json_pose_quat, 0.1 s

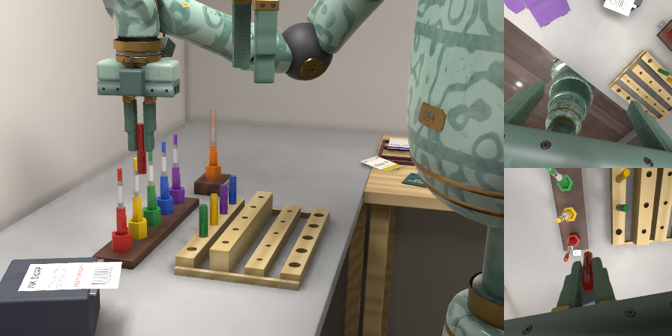R 458 -298 990, -1 0 -100, -95 32 0, 13. L 346 -42 1139, 0 0 -100, 0 -100 0, 110. Base. Camera 506 709 1238, -20 -94 -28, -98 21 2
{"right": {"position": [0.458, -0.298, 0.990], "rotation": [0.003, 0.584, -0.812, -0.001], "gripper": 0.013}, "left": {"position": [0.346, -0.042, 1.139], "rotation": [0.000, -1.000, 0.000, 0.000], "gripper": 0.110}, "base": [0.000, 0.000, 0.000]}

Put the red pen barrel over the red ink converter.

{"right": {"position": [0.476, -0.306, 1.002], "rotation": [0.003, 0.758, -0.653, 0.000], "gripper": 0.009}}
